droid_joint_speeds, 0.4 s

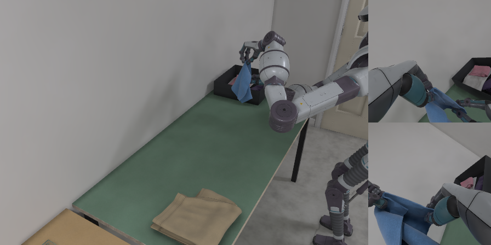R joints 55 15 -67 112 -55 -87 158, 696 98 1084, 91 42 4, 41 -91 10, 0, tips 22 49 154, 32 65 155, 7 63 156. L joints 80 51 -42 126 48 -74 41, 695 143 1224, 35 -14 -93, -87 32 -37, 1, tips 23 -45 154, 29 -67 156, 6 -66 154. Torso joints 501. Base. Camera 28 1832 1905, 47 -71 -52, -84 -54 -2

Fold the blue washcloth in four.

[0.00, 0.02, 0.02, 0.03, 0.01, 0.00, -0.02, 1.00, 0.000, 0.000, 0.000, 0.000, 0.000, 0.000, 0.000, 0.000, 0.000, 0.01, 0.00, 0.01, 0.00, 0.02, -0.01, -0.01, 0.58, -0.005, 0.087, 0.015, 0.002, -0.079, 0.007, -0.001, -0.056, 0.005, 0.000, 0.000, 0.000, 0.000]
